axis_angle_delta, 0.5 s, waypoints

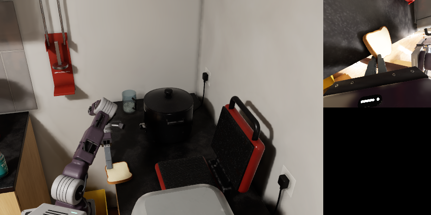R 256 302 927, 0 -71 -71, 0 -71 71, 7. Camera 234 -841 1936, 19 83 -53, 98 -22 0

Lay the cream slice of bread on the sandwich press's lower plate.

position: 0.8 -0.7 5.4; gripper: 0.9
